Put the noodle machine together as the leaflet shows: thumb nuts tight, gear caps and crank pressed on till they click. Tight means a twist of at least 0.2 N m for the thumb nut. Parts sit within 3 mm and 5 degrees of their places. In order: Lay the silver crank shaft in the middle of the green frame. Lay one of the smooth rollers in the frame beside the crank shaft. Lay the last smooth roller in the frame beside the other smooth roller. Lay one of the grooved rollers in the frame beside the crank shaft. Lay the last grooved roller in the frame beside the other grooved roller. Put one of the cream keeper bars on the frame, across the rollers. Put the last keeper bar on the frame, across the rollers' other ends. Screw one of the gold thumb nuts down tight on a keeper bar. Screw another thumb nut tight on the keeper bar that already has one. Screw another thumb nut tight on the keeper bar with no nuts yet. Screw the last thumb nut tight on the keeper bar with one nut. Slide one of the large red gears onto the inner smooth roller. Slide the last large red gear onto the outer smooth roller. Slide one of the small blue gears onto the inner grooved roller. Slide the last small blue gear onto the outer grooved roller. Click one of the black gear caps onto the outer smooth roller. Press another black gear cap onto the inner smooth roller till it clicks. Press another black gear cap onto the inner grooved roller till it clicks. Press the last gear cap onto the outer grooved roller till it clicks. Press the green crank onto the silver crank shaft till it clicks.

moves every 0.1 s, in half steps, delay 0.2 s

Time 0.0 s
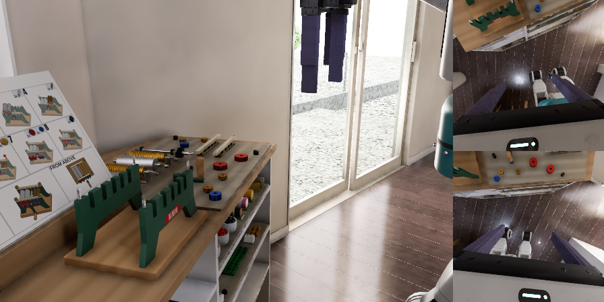C517 R556528512500600500553500585128e618474551 L539528432500600500553500585128e538456357

hold
R500494500 L500494500
R500482500e500482500 L500482500e500482500
R500466500e500464500 L500464500e500464500
R500454500e500456500 L500454500e500456500
R500450500e501456498 L500450500e503456499
R500456500e500458500 L500456500e503460499
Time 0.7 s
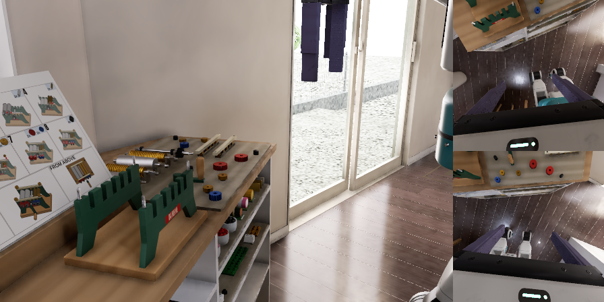C517 R556523512500600500553500585128e618470551 L539522432500600500553500585128e538452357

R500464500e500462500 L500464500e500462500
R500476500e501468503 L500476500e496466499
hold
hold
R500500500
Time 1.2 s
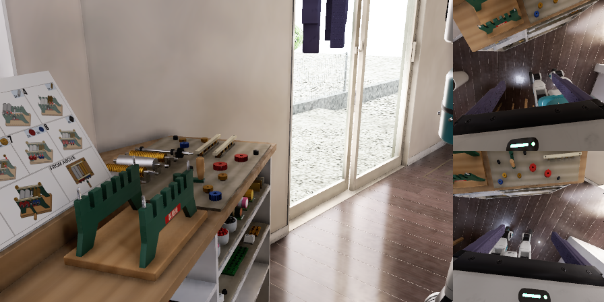C517 R556513512500600500553500585128e618459551 L539512432500600500553500585128e538441357

hold
hold
hold
L502500501501498498500
L505500503505494496500
L508500506507490493500e505500489
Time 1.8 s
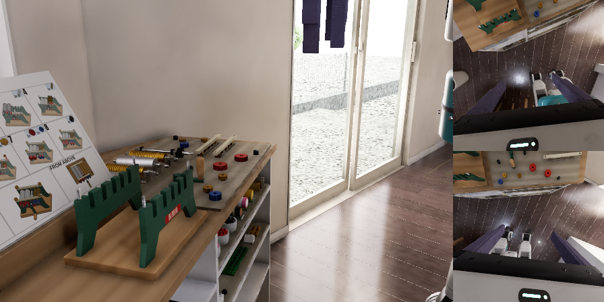C517 R556513512500600500553500585128e618459551 L539512432500600500553500585128e538441357

L512500511510484490500e509498487
L516498516513478487500e511502481
L518498520518472483500e512506475
L519494525522466479500e513508470
L519488532525462474500e515512467
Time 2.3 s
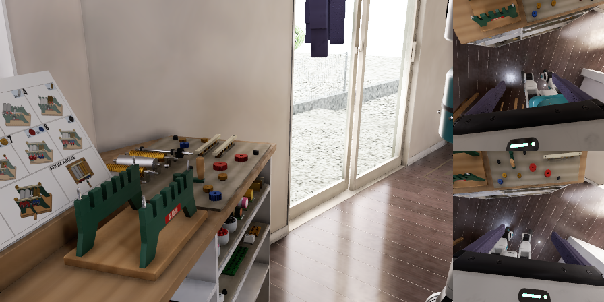C517 R556513512500600500553500585128e618458551 L542512435507599509542489590128e539441354

L519480540527458470500e516516462
L516470544531452465500e517518461
L510460550534448460500e519522457
L500450553536444454500e519528457
L489438553538440448500e517534456
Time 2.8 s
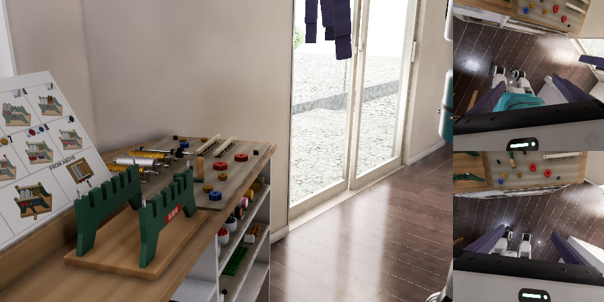C517 R556513512500600500553500585128e618458551 L547508444523589539498461592128e544445344

L474428553540436440500e517540454
L459420547542434434500e516544455
L441414537544434428500e514550458
L423414525545436422500e511554462
L407422509544438417500e508560467
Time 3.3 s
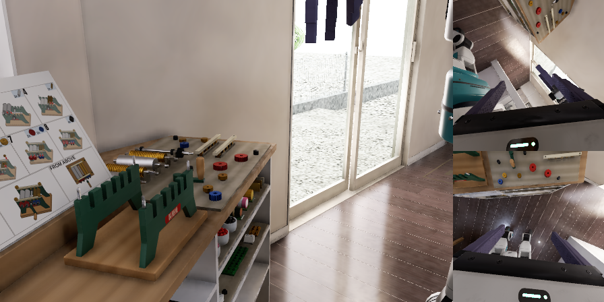C517 R556513512500600500553500585128e618458551 L540487460524547585421458545128e549457330

L392438495543440408500e503564471
L385460485543442401500
L380490477541444397500
L384522472538448393500
L395556473535452388500
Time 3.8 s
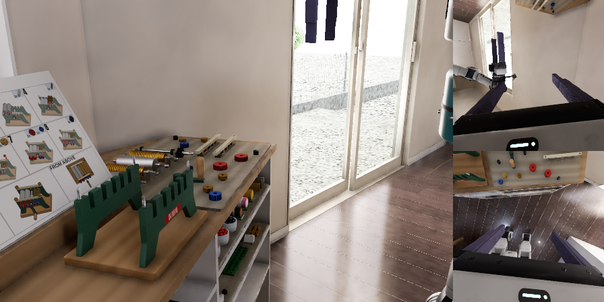C517 R556513512500600500553500585128e618458551 L512471459487502599408536487128e550474323

L408590476531456386500
L422618479527456381500
L439636480526454375500
L457644478524452376500e467552524
L472636477522450385500e469530525
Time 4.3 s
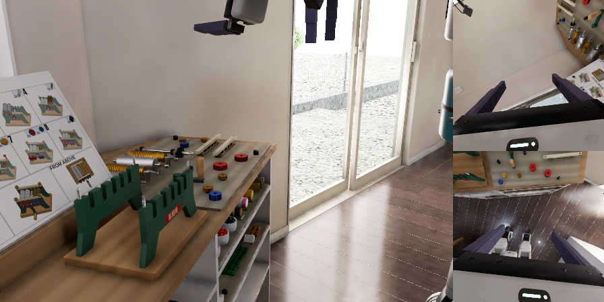C517 R556513512500600500553500585128e618458551 L487490453451509586489598484128e545487324

L484620474519448397500e469516528
L491608470513446405500e470514526
L498596467511444413500e471512529
L507584468511442420500e474502524
L515574467506442427500e475502526
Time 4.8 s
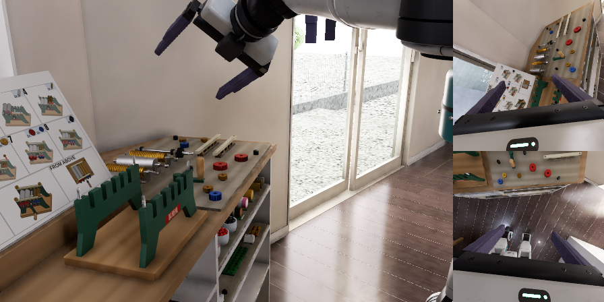C517 R556513512500600500553500585128e618458551 L480525447446553566581555522128e537496330

L519564465502442433500e476500525
L524556465499444441500e478492521
L528546466494446448500e479492520
L532536464492446451500e481496521
L532530464490448457500e482492524
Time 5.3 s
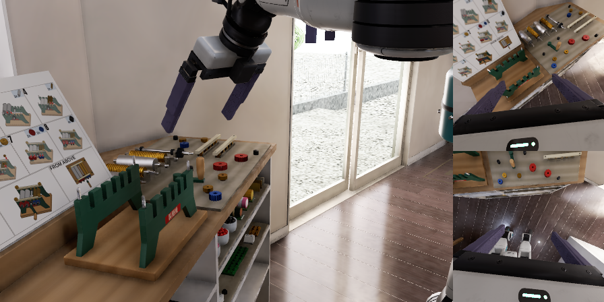C517 R556513512500600500553500585128e618459551 L485546436464584540568494573128e530495338

L531524465489452463500e483488522
L530516467488456468500e486488517
L529510469487460472500e487484515
L526506472485464475500e487486515
L523502472485468480500e487488515
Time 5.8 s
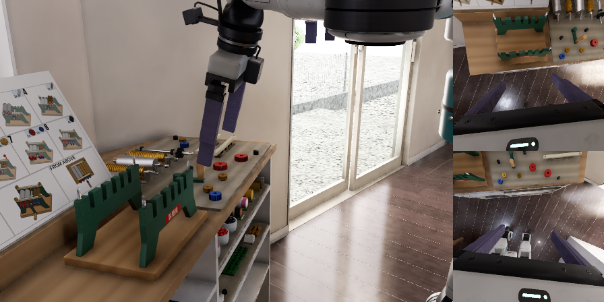C517 R556513512500600500553500585128e618458551 L493553428482596521527485595128e527493342

L520500475487472484500e492492512
L516498480489476488500e493494507
L514498483490480490500e493494507
L512496486493484493500e496494507
Re500500500 L508496491494488494500e498492503
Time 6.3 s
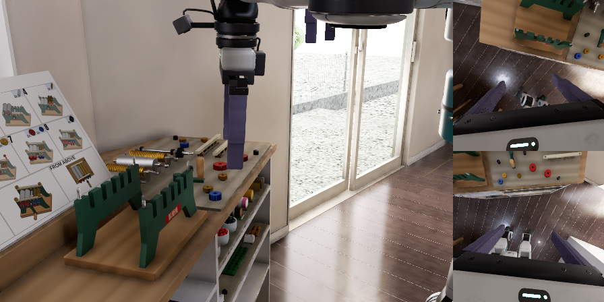C517 R556513512500600500553500585128e618458551 L499553420497600504493496600128e524490346

L503498495
L501500498498498499500
hold
hold
R513524502 L500520500500500500460
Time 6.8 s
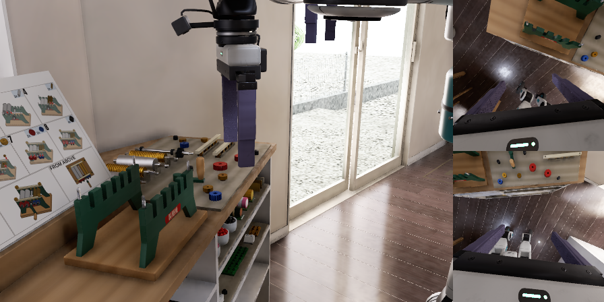C517 R556513512500600500553500585128e618458551 L501553418500600500486500599128e524489346

R529550503498500499500 L500542500500500500460
R542572506497500498500 L500566500500502500460
R550586505497500498500 L500580500500502500460
R554592505495498497500 L498586499499500502460
R555592504495498497500e540544530 L498584499499500502460
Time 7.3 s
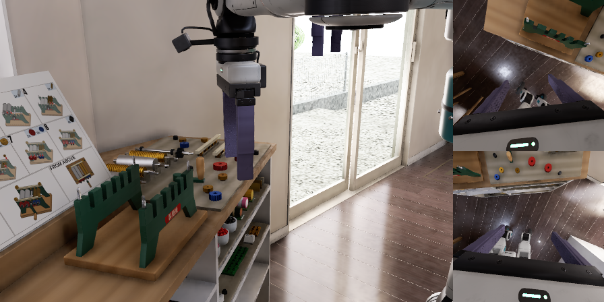C517 R562523512501600499553501585128e622463556 L501561418500600500486500599096e524492347

R555592504493498496500e543542526 L500564500502500501467
R555594504492498497500e543542522 L501542498
R555594504492498497500e546546521 L501522498
R555592504492498497500 L500508500
R555592504492498494500 L500502500
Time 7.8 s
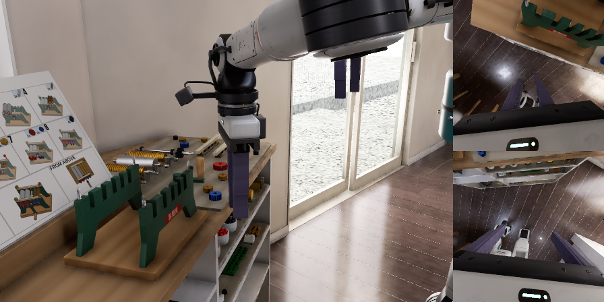C517 R578551513504600493552504585128e636478565 L501581418500600500486500599034e523498348

R557592502492498494500
R557592502491498496500
R557592502492498497500
R555592501492498497500e535534502
R555590501491498496500
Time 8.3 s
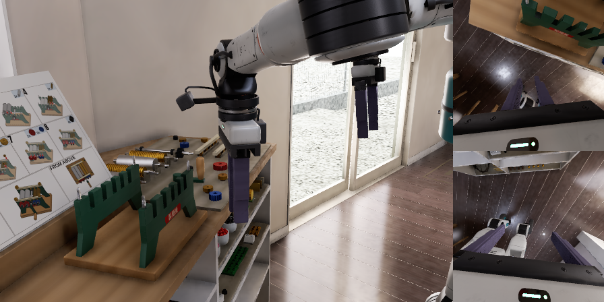C517 R592575514508599485550509586128e646490567 L501582418500600500486500599034e523498348

R557590502493498496500
R558592500493498496500
R556592499493498496500
R556592499495500497500
R557590498495500497500
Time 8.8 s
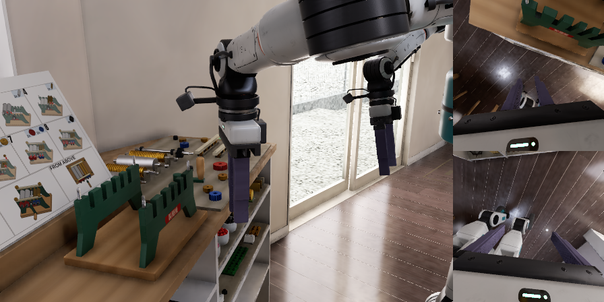C517 R608601514512597478549514586128e654500567 L501582418500600500486500599034e523498348

R557590498495498497500e500532493
R557590498497498498500e497536491
R558590496497500498500e509546487
R561590495499500497500e511552483
R554580495499500497500
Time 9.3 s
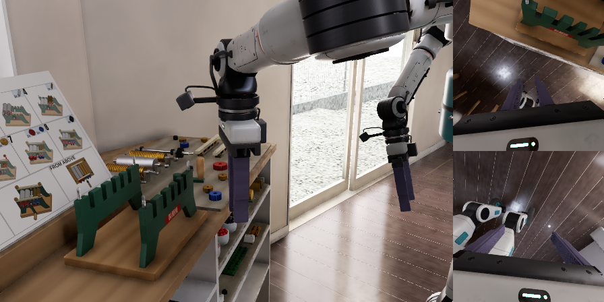C517 R626629513516595473548517586128e657513564 L501582418500600500486500599034e523498348

R530548499
R509514501
hold
hold
hold
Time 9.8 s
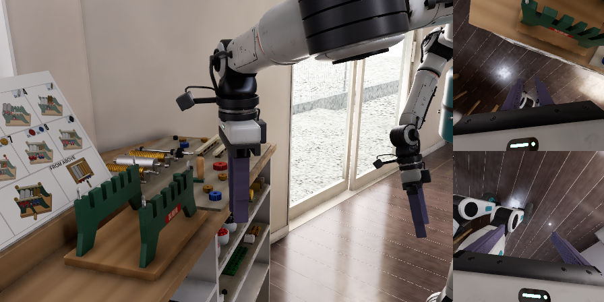C517 R635643512518594472549517586128e657519562 L501582418500600500486500599034e523498348

hold
B501500493
B504500482
B507500469
R500502500 L499500504 B509500458
B511499448
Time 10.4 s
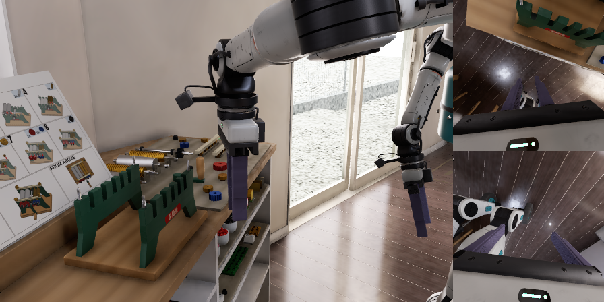C517 R637642513517594471552516584128e662519561 L500582423500600500490500599034e518498354

B513499439
B514499432
R501500498 B515499428
L500500500 B516499426
B516499425
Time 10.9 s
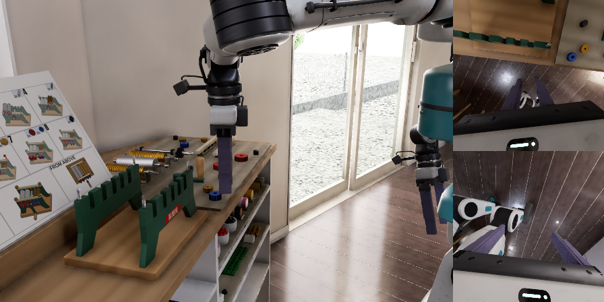C517 R648643514511594469567516572128e681519557 L496582454500600500509500600034e501498380

B515499427
B514499432
B513499439
B511499448
B509500458
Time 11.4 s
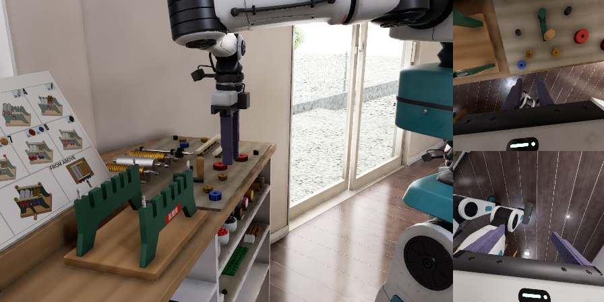C517 R664643511501594467585516550128e707519544 L501582496500600500537500593034e485498425

B506500468
R499498502 B504500480
L499500497
R499500502 B507500502
B517500507
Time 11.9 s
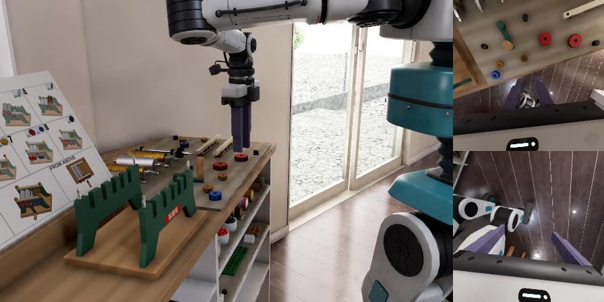C517 R671642509496594467591517537128e719519534 L508582518500600500550500587034e482498449

B530500510
B541501513
B550501515
B556501518
B561501520
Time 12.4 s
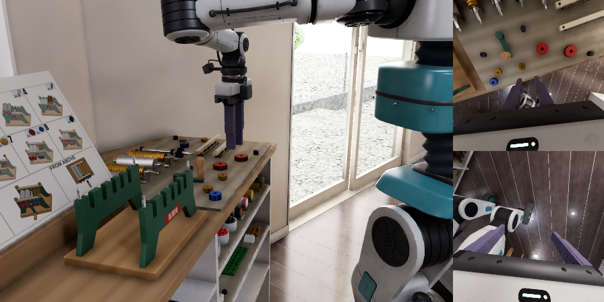C517 R665642521497594467590517540128e713519548 L502582525500600500548500588034e478498456

B563501520
L498502499 B563501520
L498500499 B562501520
B558501519
B551501517
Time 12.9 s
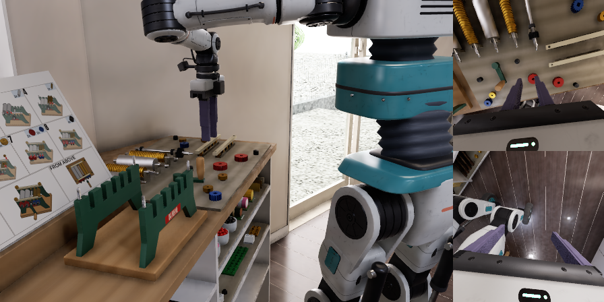C517 R647643556500594467587516546128e692519586 L484582548500600500541500591034e465498476

B543501514
B534500511
B523500508
B511500504
hold
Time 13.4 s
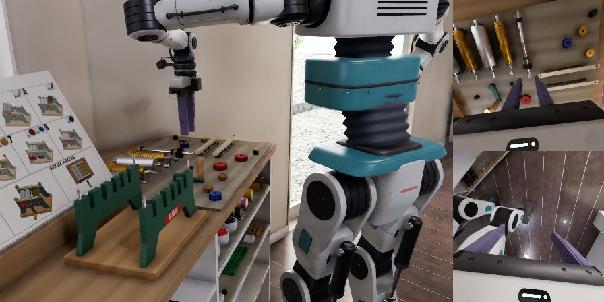C517 R630643584502594467584516552128e672519617 L467582565500600500535500594034e453498493

hold
hold
hold
hold
hold
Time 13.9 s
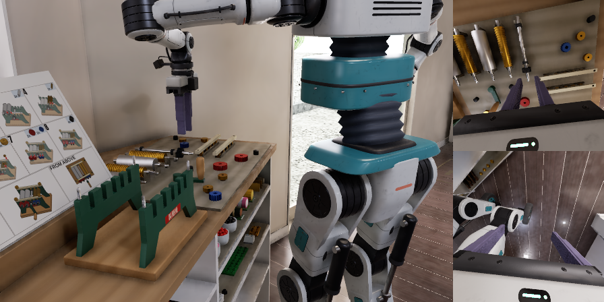C517 R629642585502594467584516552128e672519618 L466582565500600500535500594034e453498493

L479502503
L452506506
L428512509
L414516512
L429518508500498500500
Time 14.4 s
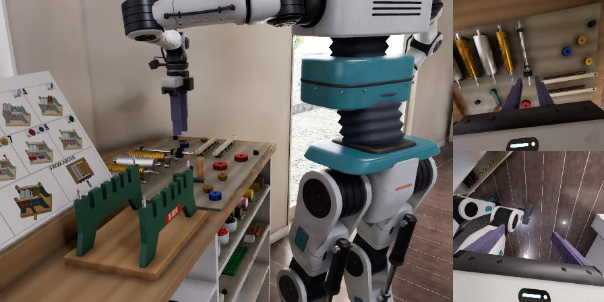C517 R629642585502594467584516552128e672519618 L461582566500600500535500594034e453498493

L458518505500496500500
L478512504501496503500
L491506503
L497502501
hold
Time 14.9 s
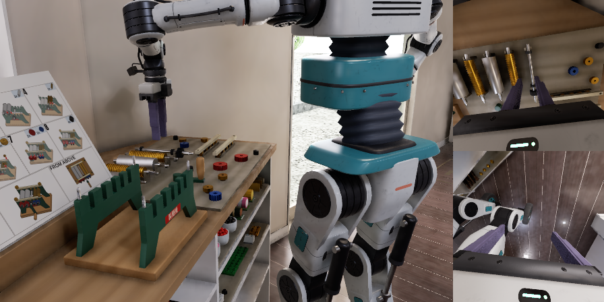C517 R629642585502594467584516552128e672519618 L446587568500600500533500595034e453500496

hold
L500514507
L497532515501500498500
L499544516
L498548513
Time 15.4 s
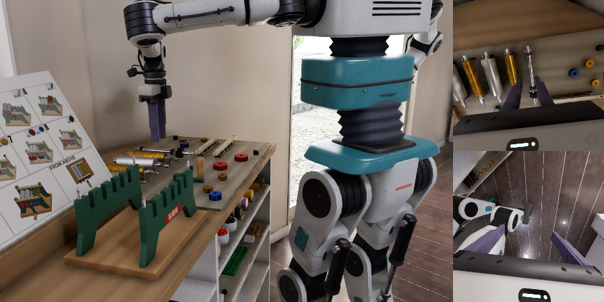C517 R629642585502594467584516552128e672519618 L445589570500600500532500595034e453500497

L500540507
L500528500
L500514500
hold
hold
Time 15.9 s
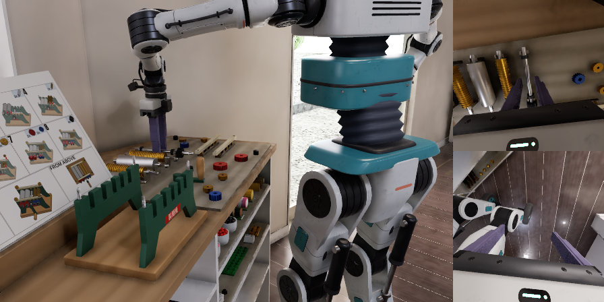C517 R629642585502594467584516552128e672519618 L445599572500600500532500595034e454505502

L500500500500500500466
hold
hold
hold
hold
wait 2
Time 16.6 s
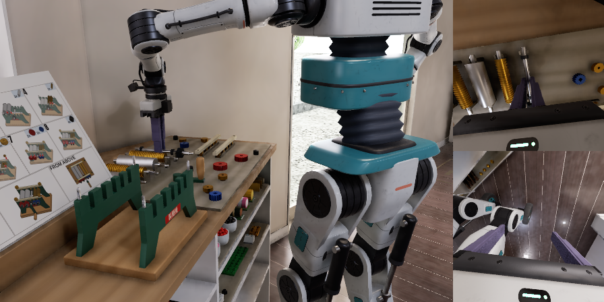C517 R629642585502594467584516552128e672519618 L445600572500600500532499595011e454505502

hold
L500482500e497488501
L500460500e496478492
L500432500e495472487
L500412500
L500404500
L506404499
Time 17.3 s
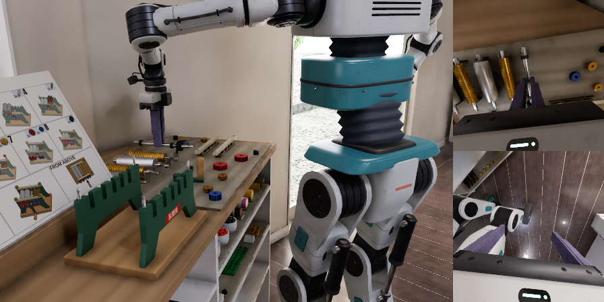C517 R629642585502594467584516552128e672519618 L445589572500600501532499595011e453499499

L515408496
L522416493
L524436490
L523458491
L513480495
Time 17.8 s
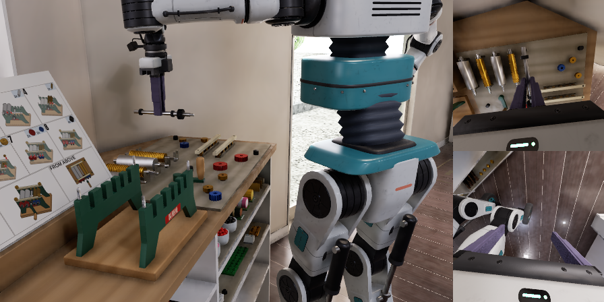C517 R629642585502594467584516552128e672519618 L448566571500600501533499595011e452494495

hold
hold
hold
B499500506
B499500517
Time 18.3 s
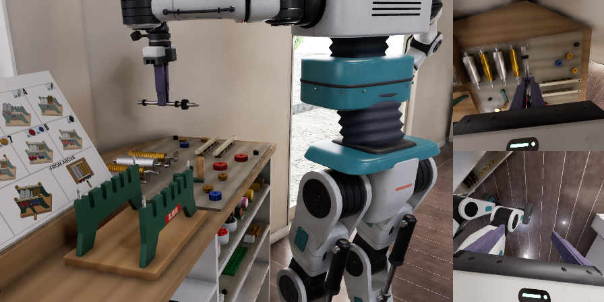C517 R629642585502594467584516552128e672519618 L451561569500600500532499595011e452492494

B500500529
L499500497 B501500540
R499500502 L499500497 B500500549
L499498497 B500500558
B500500565
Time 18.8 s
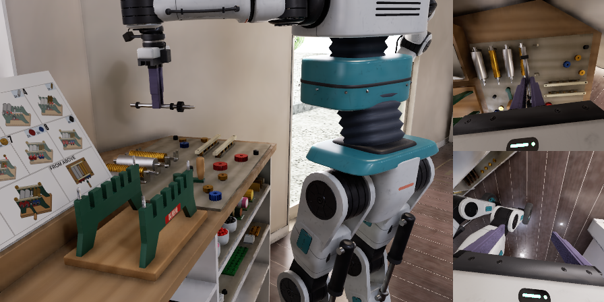C517 R622643589506594467578517560128e659519627 L446561555500600500523500597011e456492477

R498500499 B500500571
L500498500 B500500574
B500500576
B500500575
B500500573
